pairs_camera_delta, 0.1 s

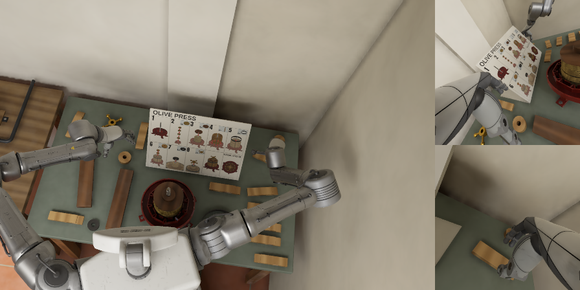R 236 39 1900, -11 42 90, 39 -81 43, 48, tips 13 18 134, 25 82 136, 7 83 135, -11 44 71. L -393 14 1686, -4 50 86, -79 51 -34, 104, tips 9 10 133, 26 -113 135, 7 -113 135, -11 -44 72. Base. Camera 1769, 11 -42 -90

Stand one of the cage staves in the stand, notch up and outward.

R: position x=-1 y=+3 z=+10 grip=+1 thumb thumb_x=+0 thumb_y=+0 thumb_z=+0 index index_x=+0 index_y=-1 index_z=+0 middle middle_x=+0 middle_y=-1 middle_z=+0 ring ring_x=+0 ring_y=+0 ring_z=+0 | L: position x=+0 y=+0 z=+0 thumb thumb_x=+0 thumb_y=+0 thumb_z=+0 index index_x=+0 index_y=+1 index_z=+0 middle middle_x=+0 middle_y=-1 middle_z=+0 ring ring_x=+0 ring_y=+0 ring_z=+0
